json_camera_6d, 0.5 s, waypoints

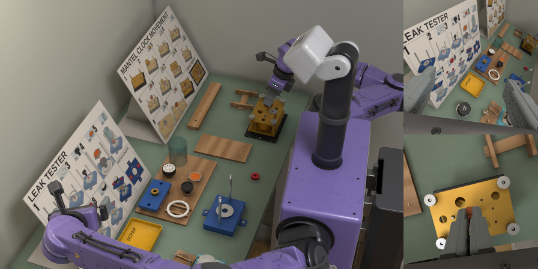R 218 -110 2182, -27 65 71, 40 -60 70, 8. L -264 164 1513, 2 -20 98, 98 -17 -6, 94. Base. Camera 1461, 0 -75 -66
{"right": {"position": [0.218, -0.110, 2.182], "rotation": [-0.877, -0.471, 0.095, 0.398, -0.599, 0.695], "gripper": 0.008}, "left": {"position": [-0.264, 0.164, 1.513], "rotation": [-0.177, -0.966, -0.190, 0.984, -0.169, -0.057], "gripper": 0.094}, "base": [0.000, 0.000, 0.000]}

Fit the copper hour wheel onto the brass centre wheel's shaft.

{"right": {"position": [0.218, -0.101, 2.190], "rotation": [-0.877, -0.471, 0.095, 0.398, -0.599, 0.695], "gripper": 0.007}, "left": {"position": [-0.264, 0.164, 1.513], "rotation": [-0.177, -0.966, -0.190, 0.984, -0.169, -0.057], "gripper": 0.094}, "base": [0.000, 0.000, 0.000]}
